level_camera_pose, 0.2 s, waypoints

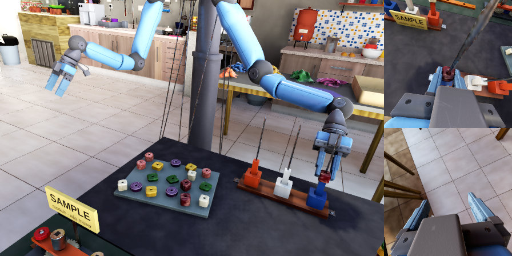R -572 348 1022, -38 82 -43, -75 0 67, 94. L 421 412 596, -32 70 -64, -89 0 45, 28. Base. Camera 536, 3 43 90, 100 -6 0
R357587505462582457425500567094 L605603399468570436411500545028 B500500500

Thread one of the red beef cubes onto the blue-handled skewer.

L605604399468571437411500545046
